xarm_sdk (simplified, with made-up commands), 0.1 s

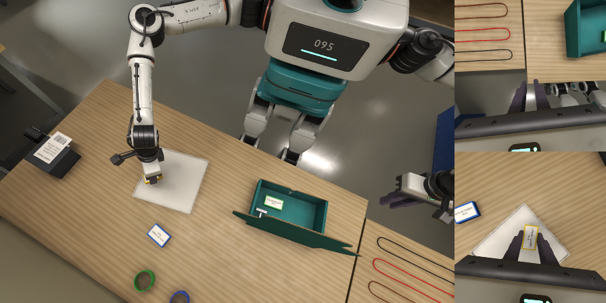R 568 -395 51, 16 -15 -98, -71 -71 -1, 37. L 380 379 140, 0 1 -100, 0 -100 -1, 20. Base. Camera 708 -65 809, -40 -13 -91, -37 93 3
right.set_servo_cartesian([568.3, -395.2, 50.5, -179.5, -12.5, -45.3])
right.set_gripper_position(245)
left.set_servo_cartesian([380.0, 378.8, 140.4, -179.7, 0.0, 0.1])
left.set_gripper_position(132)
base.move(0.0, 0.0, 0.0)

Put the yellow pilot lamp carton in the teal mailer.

right.set_servo_cartesian([568.3, -395.2, 74.5, -179.7, -12.3, -45.3])
right.set_gripper_position(214)
left.set_servo_cartesian([380.2, 378.9, 140.5, -179.7, 0.0, 0.1])
